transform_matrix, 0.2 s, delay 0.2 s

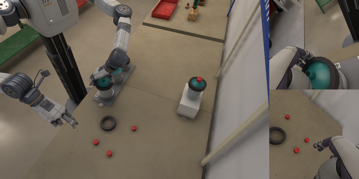R 578 -351 1094, 0 0 -100, 96 29 0, 96, tips 15 -10 124, 24 104 125, 6 105 126, -9 40 66, -21 39 59. L 503 -61 1033, 1 0 -100, 85 53 0, 92, tips 16 10 124, 22 -98 126, 4 -98 125, -13 -92 121, -28 -105 101. Base. Camera 1038 -412 1731, -41 47 -78, 76 65 -1
right matrix: -0.294 0.956 0.001 0.578 0.956 0.294 -0.003 -0.351 -0.003 0.000 -1.000 1.094; gripper: 0.096; thumb: 0.015 -0.010 0.124; index: 0.024 0.104 0.125; middle: 0.006 0.105 0.126; ring: -0.009 0.040 0.066; little: -0.021 0.039 0.059
left matrix: -0.532 0.847 0.005 0.503 0.847 0.532 0.000 -0.061 -0.003 0.004 -1.000 1.033; gripper: 0.092; thumb: 0.016 0.010 0.124; index: 0.022 -0.098 0.126; middle: 0.004 -0.098 0.125; ring: -0.013 -0.092 0.121; little: -0.028 -0.105 0.101
base: 0.000 0.000 0.000

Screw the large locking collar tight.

right matrix: -0.294 0.956 -0.001 0.580 0.956 0.294 -0.001 -0.351 -0.001 -0.001 -1.000 1.093; thumb: 0.015 -0.011 0.124; index: 0.023 0.105 0.125
left matrix: -0.440 0.898 -0.002 0.504 0.898 0.440 -0.004 -0.061 -0.003 -0.003 -1.000 1.024; gripper: 0.077; thumb: 0.016 -0.038 0.125; index: 0.020 -0.073 0.127; middle: 0.005 -0.083 0.125; ring: -0.012 -0.088 0.122; little: -0.028 -0.104 0.102
